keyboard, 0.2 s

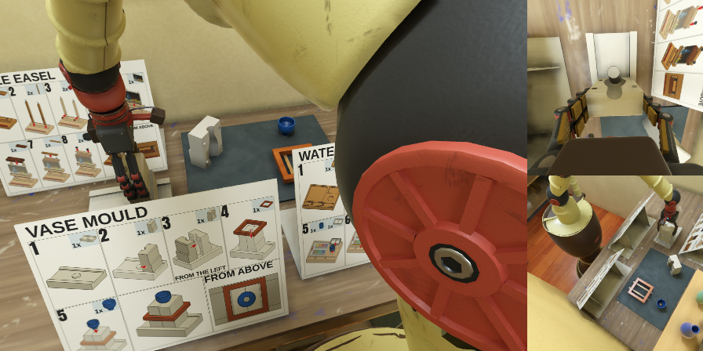R -269 537 469, -2 100 5, -26 -5 96, 89. Base. Camera 674, 3 75 67, 100 -4 0

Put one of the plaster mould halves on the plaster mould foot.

> a1 f2 s3 l1 x15
